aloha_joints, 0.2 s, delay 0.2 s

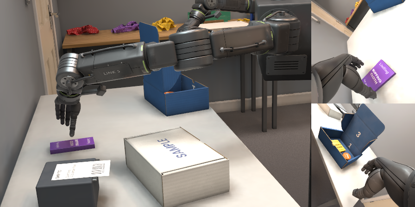R joints 104 95 -91 135 101 -58 -5, 379 -266 952, 6 6 -100, 71 70 8, 53, tips 12 7 104, 18 72 105, 3 73 105, -10 73 102, -23 72 91. L joints 94 50 -106 52 135 -62 -82, 634 369 861, 16 6 -99, -38 93 0, 75, tips 13 4 105, 18 -83 106, 3 -83 106, -10 -84 102, -23 -83 88. Torso joints 609. Base. Camera 175 1475 1270, 19 -94 -29, -98 -18 -7
[1.639, 0.872, -1.846, 0.905, 2.350, -1.076, -1.428, 0.93, 0.013, 0.004, 0.105, 0.018, -0.083, 0.106, 0.003, -0.083, 0.106, -0.010, -0.084, 0.102, -0.023, -0.083, 0.088, 1.807, 1.665, -1.591, 2.365, 1.763, -1.008, -0.082, 0.66, 0.012, 0.007, 0.104, 0.018, 0.072, 0.105, 0.003, 0.073, 0.105, -0.010, 0.073, 0.102, -0.023, 0.072, 0.091, 0.609, 0.000, 0.000, 0.000]

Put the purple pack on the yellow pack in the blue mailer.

[1.609, 0.871, -1.837, 0.901, 2.349, -1.056, -1.443, 0.92, 0.013, 0.004, 0.105, 0.018, -0.082, 0.106, 0.003, -0.083, 0.106, -0.010, -0.084, 0.102, -0.023, -0.083, 0.088, 1.807, 1.664, -1.591, 2.364, 1.763, -1.007, -0.082, 0.66, 0.012, 0.006, 0.104, 0.018, 0.072, 0.105, 0.003, 0.073, 0.105, -0.010, 0.073, 0.102, -0.023, 0.072, 0.091, 0.609, 0.000, 0.000, 0.000]
